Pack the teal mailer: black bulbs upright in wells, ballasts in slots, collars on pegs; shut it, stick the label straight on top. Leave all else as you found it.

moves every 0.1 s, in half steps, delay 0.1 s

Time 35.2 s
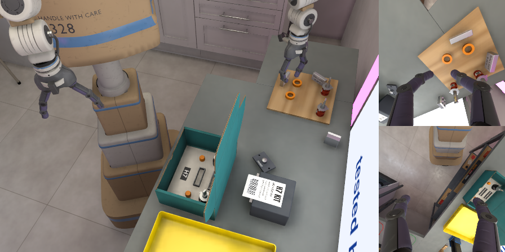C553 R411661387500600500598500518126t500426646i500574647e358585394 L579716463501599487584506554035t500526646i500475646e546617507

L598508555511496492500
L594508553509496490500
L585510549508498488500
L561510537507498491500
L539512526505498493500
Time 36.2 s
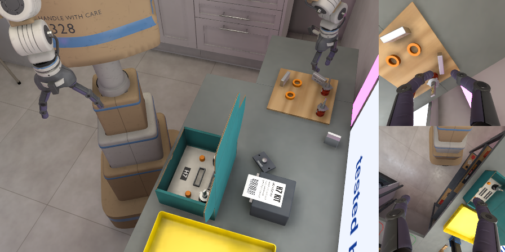C553 R410661387500600500598500518126t500426646i500574647e358585394 L610722479510599497582493557035t500526646i500475646e550626487

hold
hold
hold
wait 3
L496516499500494498500
L495538495500488498500
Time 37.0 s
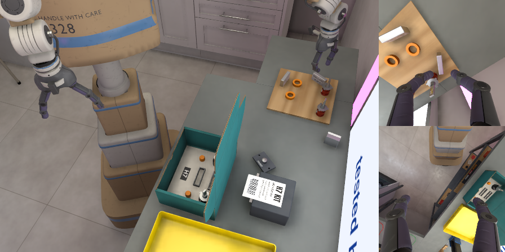C553 R410661387500600500598500518126t500426646i500574647e358585394 L610723479511599497582493557035t500526646i500475646e550627487

L495546495
L498542498500496500500
L498534500
L496524501e494526489
L496510501e497514494
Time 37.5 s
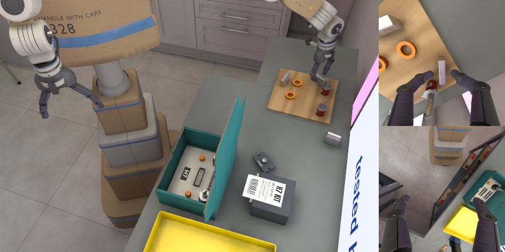C553 R411661387500600500598500518126t500426646i500574647e358585394 L610735478511599498578493562035t500526646i500475646e549636482

L494498501e499506496
Le498506498
hold
hold
Lt500495500i500504500
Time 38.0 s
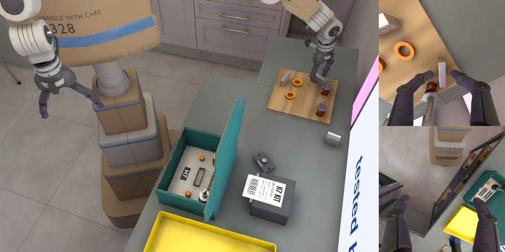C553 R410661387500600500598500518126t500426646i500574647e358585394 L610736478511599498578493562035t500526646i500475646e549637481

hold
Lt500495500i500504500
Lt500495500i500504500
Lt500495500i500504500
Lt500495500i500504500
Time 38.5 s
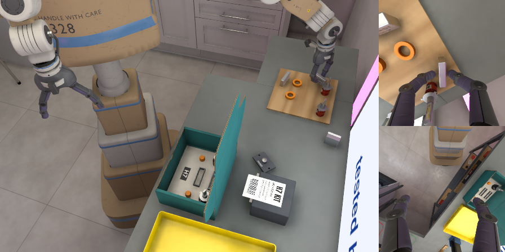C553 R410661387500600500598500518126t500426646i500574647e358585394 L610736478511599498578493562023t500519646i500480646e549637482

Lt500495500i500504500
Lt500495500i500504500
Lt500495500i500504500
Lt500495500i500504500
Lt500497499i500504499
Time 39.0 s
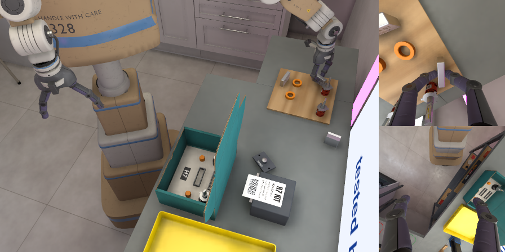C553 R410661387500600500598500518126t500426646i500574647e358585394 L610736478511599498578493562012t500513647i500484647e549637482

Lt500493496i500511495
Lt500489494i500518492
Lt500488494i500519491
Lt500488495
hold
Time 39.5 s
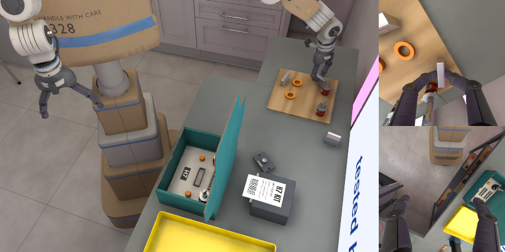C553 R411661387500600500598500518126t500426646i500574647e358585394 L610736478511599498578493562009t500511645i500486646e549637481

Li500518492
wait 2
L494480501
L490464500
L463456494502504498500
L428458484504512497500
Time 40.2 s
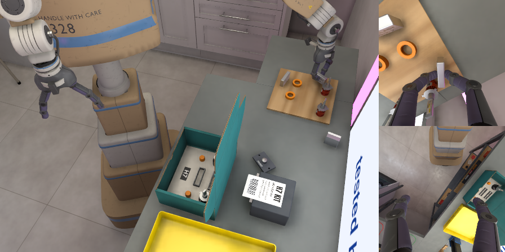C553 R411661387500600500598500518126t500426646i500574647e358585394 L610733478511599497578493562009t500511646i500486646e550632483

L402460474504518497500
Re506502501 L395464469504518497500e487456567
L392466463504520497500
L396470463504520497500
L393470457504520497500
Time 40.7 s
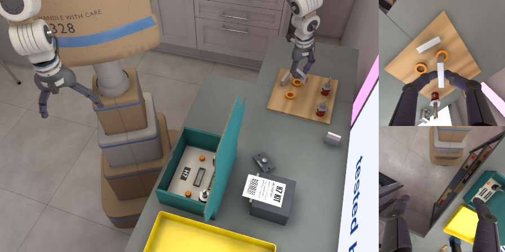C553 R410661387500600500598500518126t500426646i500574647e358585394 L587723471515599499586488549008t500511646i500486646e548617502

L395472457503518495500
L397474454501518496500
L397474452502520498500
L398474446504520497500
L401476443503520495500
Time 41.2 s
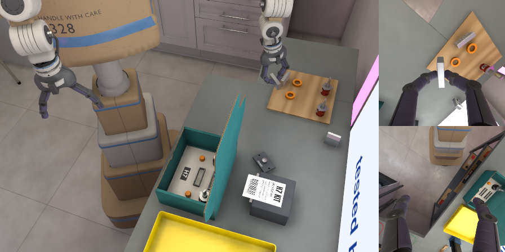C553 R410661387500600500598500518126t500426646i500574647e358585394 L559716459519598498593482532008t500511646i500486646e547615503

L403478439501520496500
L409480440501520496500
Re504502501 L424484448501516496500e506524400
L445486461501512496500e500496405
L455484463501512496500e496478405
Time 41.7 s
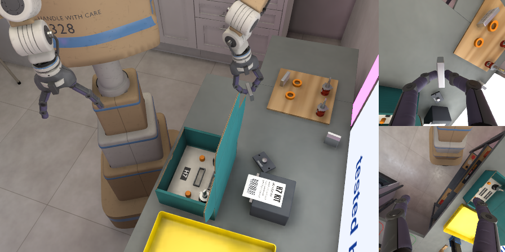C553 R410661387500600500598500518126t500426646i500574647e358585394 L536712443523597496596478515008t500511646i500486646e551623482

L453486461501512496500e488476401
L440486445499514496500e469470375
L425484427501518496500e445458353
L426484419501520494500e426450358
L429486413499522494500e415450378
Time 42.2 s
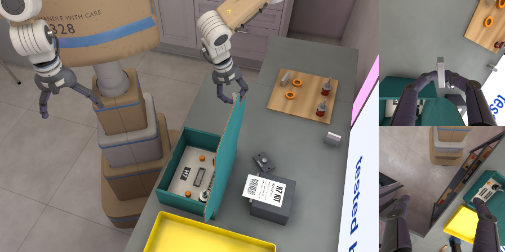C553 R410662387500600500598500518126t500426646i500574647e358586394 L521709428527596493596473502008t500511646i500486646e544615449

L434492408499522494500e417468402
L441496404499522494500e422490424
L449502403499522494500e431502440
L457508400497520494500
L465516398497520492500
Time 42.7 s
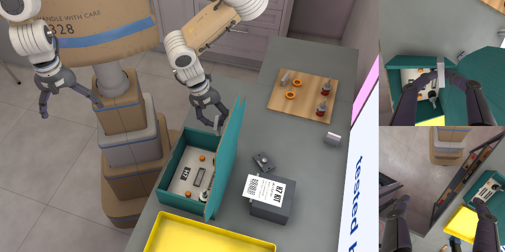C553 R410661387500600500598500518126t500426646i500574647e358585394 L506708403531594487593467483008t500511646i500486646e522608424

L473522401497520492500
L481532412495516495500
L490534431495512497500
L497534456
L499526480498504498500
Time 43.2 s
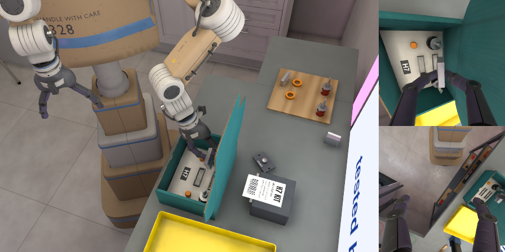C553 R410661387500600500598500518126t500426646i500574647e358585394 L499715377534592481587462470008t500511646i500486646e508616415

L499520492
L499512496498502500500
L500506498
L500502500
hold
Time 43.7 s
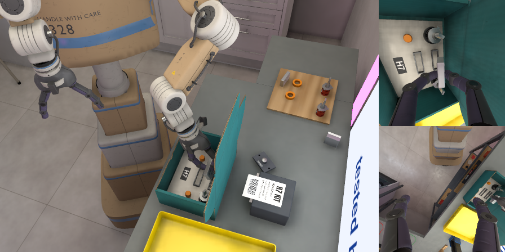C553 R410661387500600500598500518126t500426646i500574647e358585394 L499721374534592479587461469008t500511646i500486646e506620414

hold
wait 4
L500498502
hold
hold
hold
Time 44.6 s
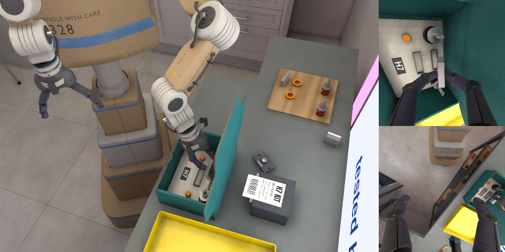C553 R410661387500600500598500518126t500426646i500574647e358585394 L500721373534592479587461469008t500511646i500486646e506620414

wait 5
L504518501501502504500e511526506
L508542501504502510500e525544514
L508550501504502510500
L504544501501502508500
L500528502501500506500
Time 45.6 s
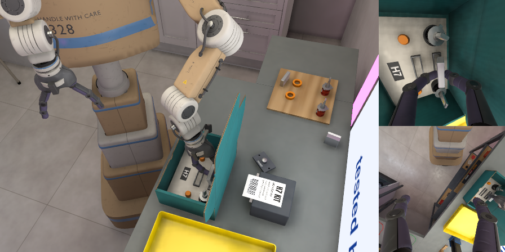C553 R411661387500600500598500518126t500426646i500574647e358585394 L501730373528594481588467467008t500511646i500486646e509627415

L498516502501500506500
L498510502501500508500
L502506502501500508500
L502502502
hold
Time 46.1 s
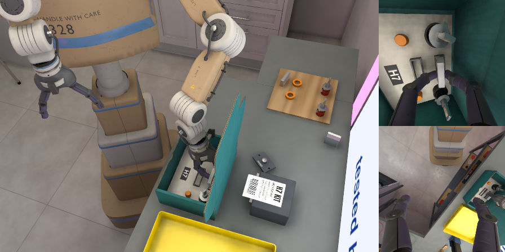C553 R410661387500600500598500518126t500426646i500574647e358585394 L502735373522596482590473466008t500511646i500486646e511631417

hold
L496496503t500491496i500514494
Lt500497499i500505498
Lt500501500i500499500
Lt500503500i500497500
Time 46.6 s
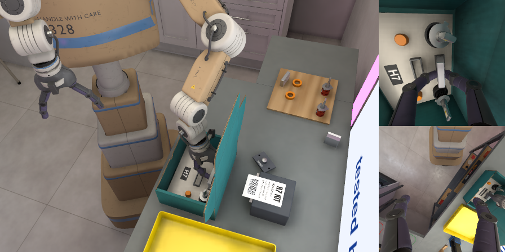C553 R410661387500600500598500518126t500426646i500574647e358585394 L502735373522596482590473466010t500512646i500485646e512631417

Lt500503500i500497500
hold
Li500501500
Lt500503500i500501500
hold
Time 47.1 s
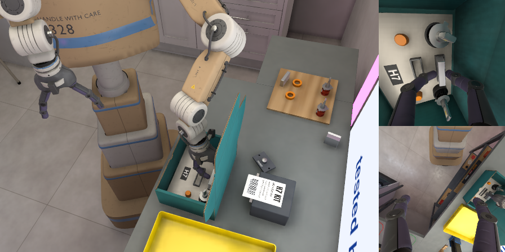C553 R410661387500600500598500518126t500426646i500574647e358585394 L502735373522596482590473466016t500515646i500483646e511631417

hold
Lt500502500i500499500
hold
hold
L496466503t500514500i500488501
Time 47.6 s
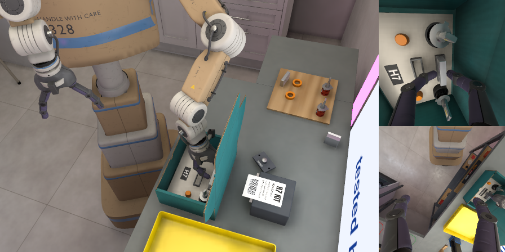C553 R410661387500600500598500518126t500426646i500574647e358585394 L502735373522596482590473466019t500518646i500483646e511631417

L492436503t500529499i500476501
L487422506t500534497i500476500
L484424515502498500500t500528496
L489432544503490504500t500513498
Re504502499 L499444577501482506500t500502501e543460527
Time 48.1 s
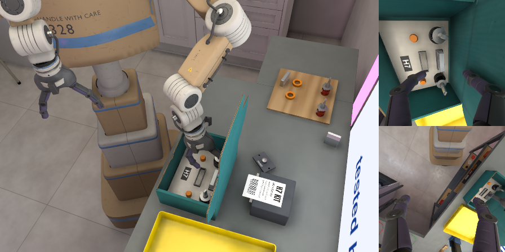C553 R410661387500600500598500518126t500426646i500574647e358585394 L499720375522596482591473467079t500554643i500458647e514622418

L509458602501476508500t500493502
L517472613502470510500t500490502i500499500
L523484612502468512500t500492501
L531488614502466512500t500495501
L541492611504464512500
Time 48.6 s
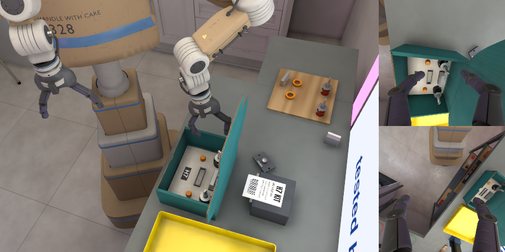C553 R410661387500600500598500518126t500426646i500574647e358585394 L503712403517598487598482491073t500546645i500456646e530616430

L548496606504464512500
L554500603504464512500e561502611
L561504599504464512500
L568506592504466510500
L571506587503466508500
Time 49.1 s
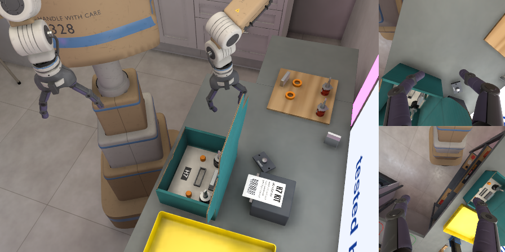C553 R411661387500600500598500518126t500426646i500574647e358585394 L518712430509599493597492524072t500544646i500456646e548617459

L577506583503466508500
L578508580503466508500
L584510579503468506500
L586510577503468506500e479506595
L585508573503470504500
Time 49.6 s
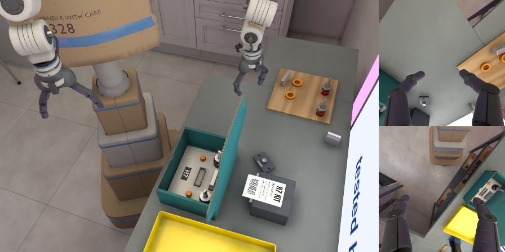C553 R410661387500600500598500518126t500426646i500574647e358586394 L540715452503600498585499552072t500544646i500456646e549624498

L587508571502472502500
L591510572502470502500
L589510572502470502500
L582510567502474500500
L575510561502478498500e498504502
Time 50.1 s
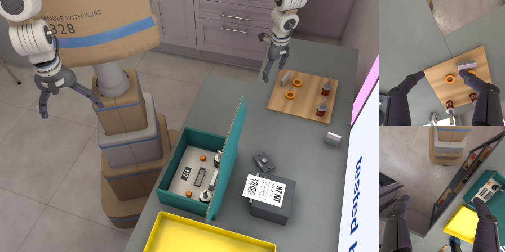C553 R411661387500600500598500518126t500426646i500574647e358586394 L564718471499600500568501573072t500544646i500456646e544623512

L559510549502482498500e501506496
L538508532502488498500e503504491
L520506521502494498500
L512504514500496498500
L506502509
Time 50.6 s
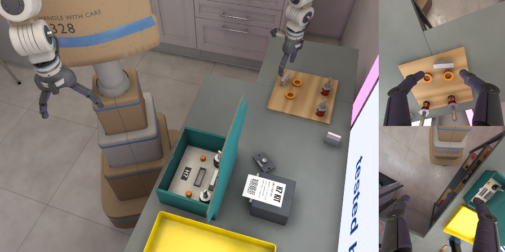C553 R410661387500600500598500518126t500426646i500574647e358586394 L577722481500600501559500581072t500544646i500456646e544623512

L503500504
hold
L498496502
hold
L496496503500498500500
hold
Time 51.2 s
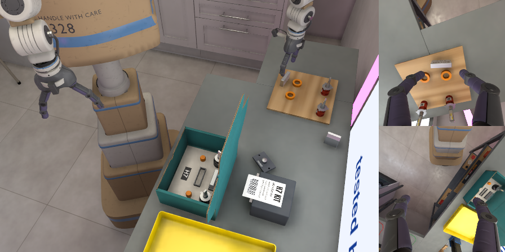C553 R410661387500600500598500518126t500426646i500574647e358586394 L578722481500600500558500581072t500544646i500456646e544623512

hold
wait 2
L496518501
L496540499500502500500
L498544498
L498538498
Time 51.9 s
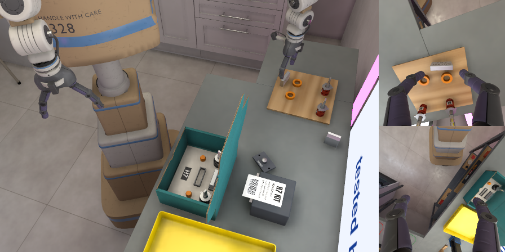C553 R410661387500600500598500518126t500426646i500574647e358586394 L578727481500600501558500582072t500544646i500456646e545624510

L498532502
L496522503
L496510503
hold
hold
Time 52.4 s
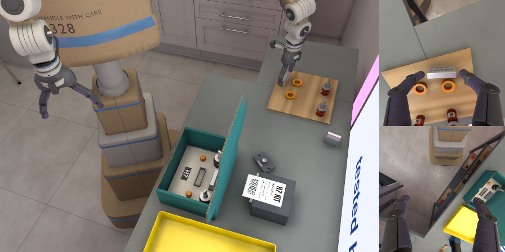C553 R410661387500600500598500518126t500426646i500574647e358586394 L578735481500600501558500581072t500544646i500456646e547625505

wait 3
Lt500495500i500505500
hold
Li500505500
Lt500495500i500505500
Lt500495500i500505500
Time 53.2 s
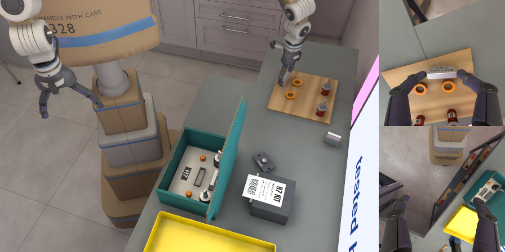C553 R410661387500600500598500518126t500426646i500574647e358586394 L578735481500600500558500581063t500540646i500460646e547625505

Lt500495500i500505500
Lt500499500i500502500
Lt500495499i500509499
Lt500489498i500517497
Lt500486497i500521495
hold
Lt500485497i500521495
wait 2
L496480501e502488500
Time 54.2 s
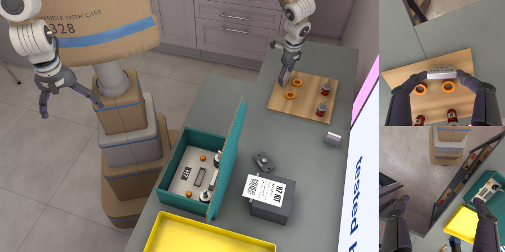C553 R410661387500600500598500518126t500426646i500574647e358586394 L578735481500600500558500581054t500536646i500465646e547625505

L493466497e497484509
L472458480498498498500e493484521
L452454457498496498500e491490522
L434454442498494498500
L426458433498494498500
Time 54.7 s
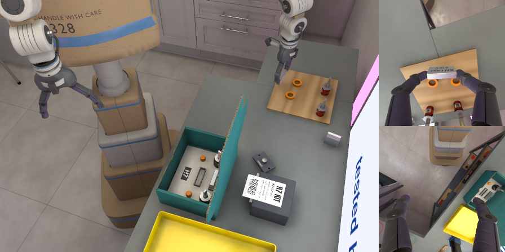C553 R410661387500600500598500518126t500426646i500574647e358586394 L571726474501600499556500583054t500536646i500465646e545622509

L423460430498494498500
L423462428498494500500
L421462428498494500500
L421464428498494500500
L421466426498494500500
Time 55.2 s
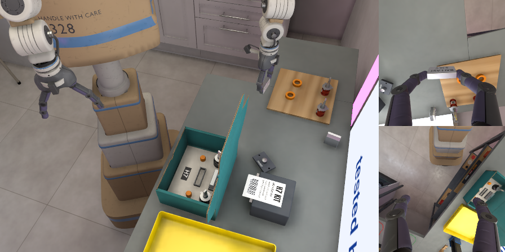C553 R410661387500600500598500518126t500426646i500574647e358586394 L551716455503600498552500586054t500536646i500465646e547622505

L423468426498494502500
L425470425498494502500
L422470422498492502500
Re504500501 L423474417500492500500e501486382
L426478419500494500500e490480378
